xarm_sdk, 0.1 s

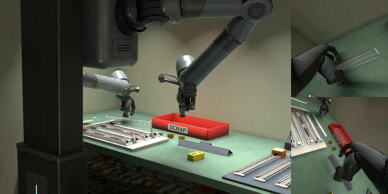R 413 -109 995, 0 0 -100, 87 49 0, 19, tips 17 22 107, 26 71 109, 6 44 74, -13 40 67. L 641 385 884, -1 -1 -100, -89 -46 1, 21, tips 17 -20 108, 26 -72 109, 6 -44 75, -13 -40 67. Base. Camera -889 -1035 1331, 75 64 -16, 65 -76 2
right.set_servo_cartesian([412.8, -109.5, 995.2, -179.8, 0.1, 119.6])
right.set_gripper_position(172)
right.move_thumb(17.4, 21.6, 107.3)
right.move_index(26.2, 71.5, 108.8)
right.move_middle(5.6, 43.6, 74.4)
right.move_ring(-13.1, 39.9, 66.6)
left.set_servo_cartesian([640.7, 384.8, 883.7, 179.4, -0.3, -62.5])
left.set_gripper_position(188)
left.move_thumb(17.3, -20.2, 107.6)
left.move_index(26.3, -72.4, 108.6)
left.move_middle(5.6, -43.5, 74.5)
left.move_ring(-13.1, -40.1, 66.5)
base.move(0.0, 0.0, 0.0)

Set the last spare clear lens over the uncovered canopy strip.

right.set_servo_cartesian([413.1, -109.5, 995.2, -179.8, 0.1, 119.5])
right.move_thumb(17.3, 21.5, 107.3)
right.move_index(26.5, 71.8, 109.0)
right.move_middle(5.6, 43.4, 73.8)
right.move_ring(-13.2, 40.1, 66.4)
left.set_servo_cartesian([641.5, 385.5, 861.5, 179.6, -0.3, -62.5])
left.set_gripper_position(194)
left.move_thumb(17.3, -19.5, 107.0)
left.move_index(26.1, -72.5, 108.5)
left.move_middle(5.6, -43.5, 74.6)
left.move_ring(-13.3, -40.7, 65.9)
